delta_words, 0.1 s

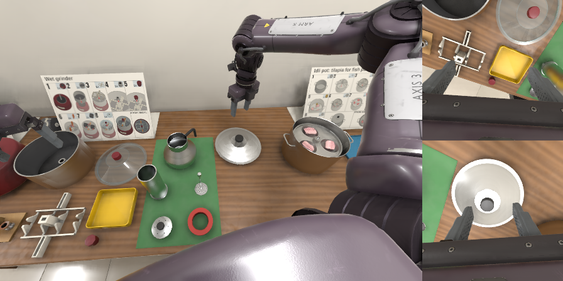R 119 439 505, 0 100 0, 83 0 56, 59. L -465 341 238, 0 100 1, 93 0 36, 110. Base. Camera 623, 0 79 62, 100 0 0

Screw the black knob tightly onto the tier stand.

R right 1 down 1 away 1 L left 4 down 2 cw 1 close 40 B500500500
